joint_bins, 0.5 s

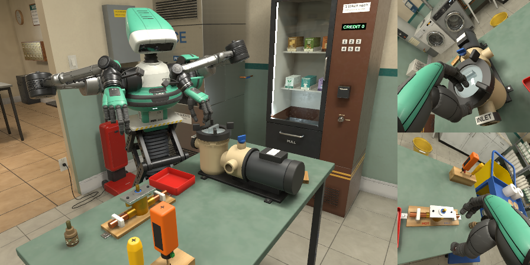R joints 110 73 -87 122 -109 82 -123, 479 -269 280, 0 -1 -100, 99 -15 0, 59, tips 15 10 124, 24 84 126, 6 84 125, -10 40 66, -22 39 60. L joints 121 29 -103 125 74 -101 121, 408 65 231, 4 7 -100, -87 -49 -7, 29, tips 14 -25 123, 23 -69 125, 6 -69 124, -10 -41 58, -22 -40 52. Torso joints 272. Base. Camera 1406 -462 573, -84 43 -33, 47 88 -4

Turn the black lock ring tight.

128 128 128 128 128 128 128 158 128 128 128 128 128 128 128 128 128 128 128 128 128 128 128 140 129 129 126 139 129 123 83 128 128 129 128 127 129 128 126 129 128 128 132 128 128 133 128 128 128 128
